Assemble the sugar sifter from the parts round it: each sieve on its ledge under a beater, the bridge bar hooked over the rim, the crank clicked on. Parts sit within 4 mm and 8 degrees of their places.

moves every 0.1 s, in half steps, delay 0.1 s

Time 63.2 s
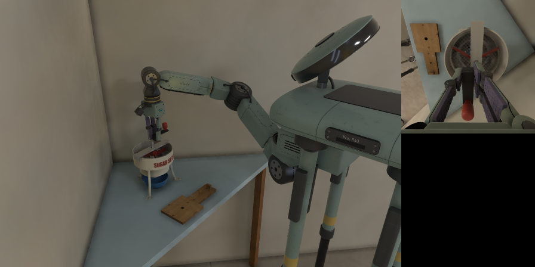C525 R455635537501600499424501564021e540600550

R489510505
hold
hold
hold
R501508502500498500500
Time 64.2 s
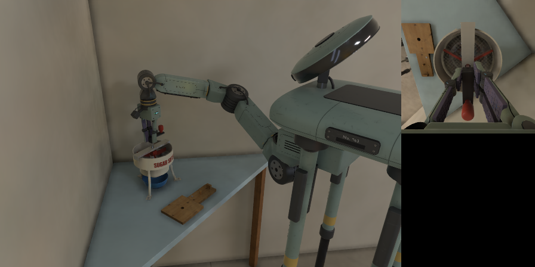C525 R452640539500600500423500564021e538602550

R500514500
hold
hold
R499508498
R499518498
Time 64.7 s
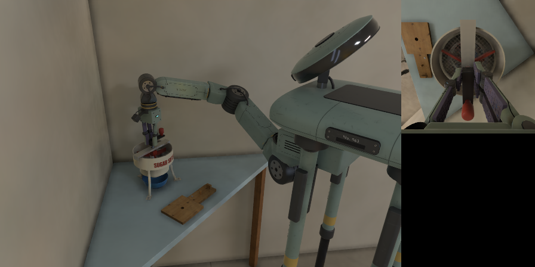C525 R452643539500600500423500564021e539604551

R500524500
R499530503
R499532503
R499528503
R499520503
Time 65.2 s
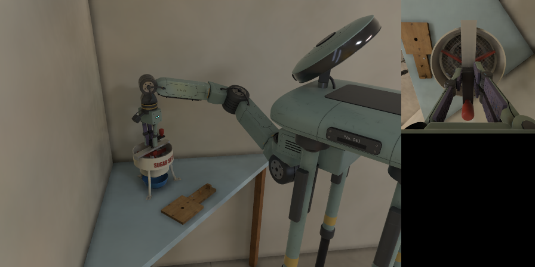C525 R452644538499600501423499564021e539604552

R497510503
R499500503
R499492503
R500490500
hold
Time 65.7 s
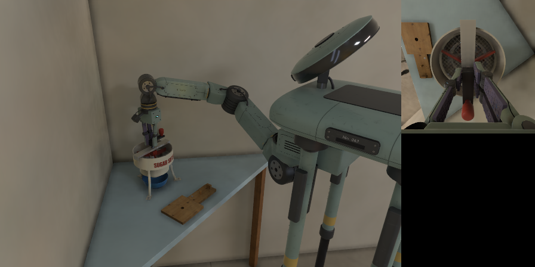C525 R452643539500600500423500564021e539604551

hold
hold
R500500500
R500504500
R500506500
R500506500500500500523
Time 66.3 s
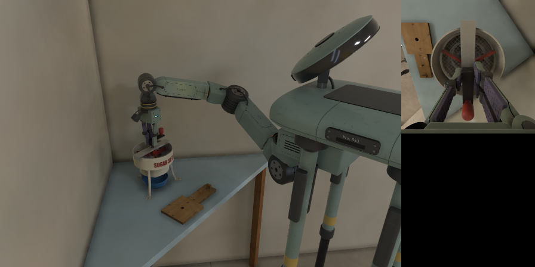C525 R452643539500600500423500564021e539603551

hold
hold
hold
hold
hold
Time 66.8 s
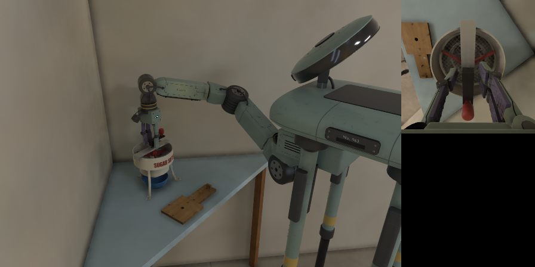C525 R452643539500600500423500564045e539604551

R500498500
R500488500
R500472500500500500540
R502448499500500500540
R502426499500500500540
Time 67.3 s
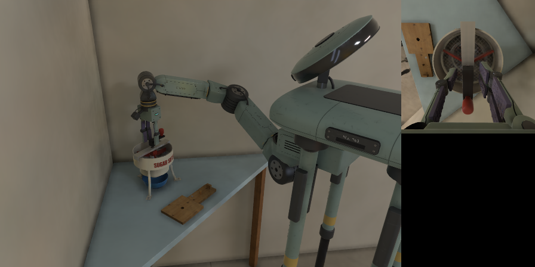C525 R452640539500600500423500564045e538603551

R507408497500500500540
R518406490500500500536
R538422477
R555442470
R554466473
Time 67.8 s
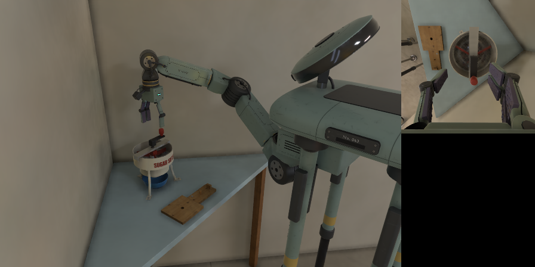C525 R457618536500600500423500564085e539593545

R537482480
R518494490
hold
hold
hold
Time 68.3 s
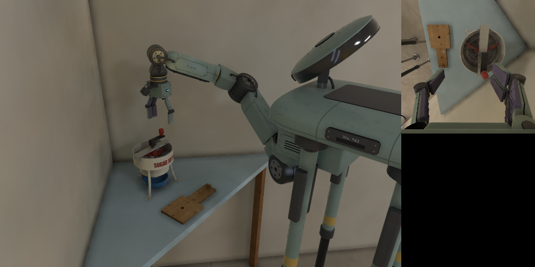C525 R464615532500600500423500564091e546590547

hold
hold
hold
hold
hold
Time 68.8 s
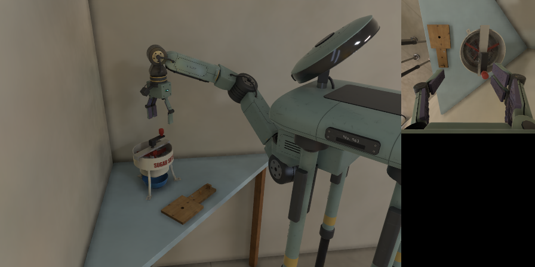C525 R464615532500600500423500564091e545590547

hold
hold
hold
hold
hold
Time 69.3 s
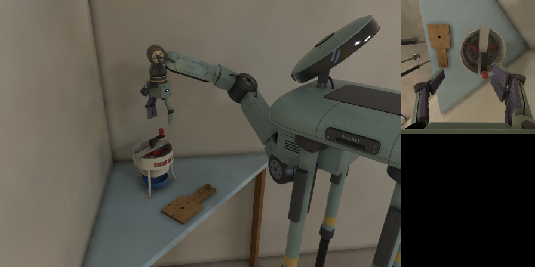C525 R464615532500600500423500564091e545590547

done
